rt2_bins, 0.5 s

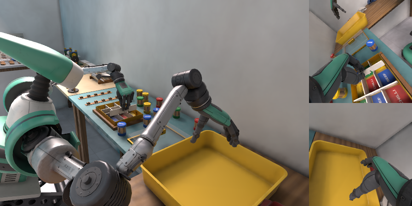R 550 -471 189, 0 0 -100, 87 -50 0, 96, tips 15 -12 123, 21 106 124, 4 106 125, -13 107 122, -28 104 102. L 528 99 73, 2 -4 -100, -10 99 -4, 0, tips 15 -38 124, 24 -51 125, 7 -52 125, -10 -43 56, -22 -42 51. Base. Camera 81 -819 541, 53 75 -39, 83 -56 4

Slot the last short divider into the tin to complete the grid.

0 128 128 128 128 128 128 0 128 128 128 128 128 128 128 128 128 128 128 128 128 128 128 128 127 119 123 126 130 255 128 128 128 128 128 128 128 128 128 128 128 128 128 128 128 128 128 128
